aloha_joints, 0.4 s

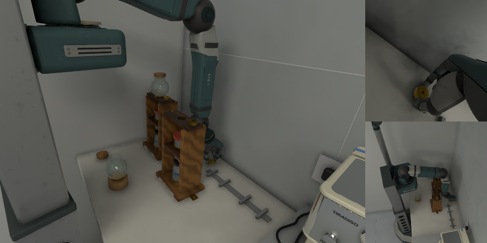R joints 14 94 87 -33 3, 519 -97 17, -6 5 -100, 96 -28 -7, 14, tips 16 26 124, 16 67 125, 6 44 74. Torso joints 902. Base. Camera -109 -530 540, 64 64 -41, 72 -69 4
[0.245, 1.634, 1.520, -0.584, 0.051, 0.15, 0.016, 0.026, 0.124, 0.016, 0.067, 0.125, 0.006, 0.044, 0.074, 0.902, 0.000, 0.000, 0.000]

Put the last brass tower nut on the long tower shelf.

[0.245, 1.633, 1.520, -0.585, 0.051, 0.00, 0.016, 0.034, 0.123, 0.017, 0.059, 0.124, 0.006, 0.044, 0.071, 0.902, 0.000, 0.000, -0.001]
